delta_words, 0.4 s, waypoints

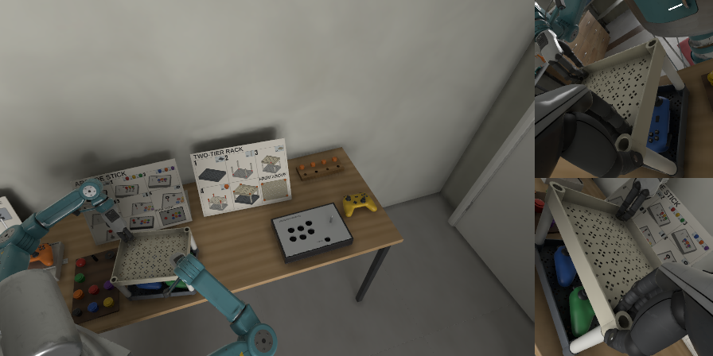R -326 1039 472, -2 100 -1, -58 0 81, 16, tips 16 31 124, 20 63 125, 4 61 125. L -580 1039 623, -1 100 -1, -77 0 64, 16, tips 15 -30 124, 20 -62 125, 4 -61 125. Base. Camera 1207, -2 75 66, 100 3 0

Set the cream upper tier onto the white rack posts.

R down 2 tipaway 0 close 14t501523491i500485495m501493497 L right 0 tipaway 0 close 14t505474490i500519492m501509497 B500500500
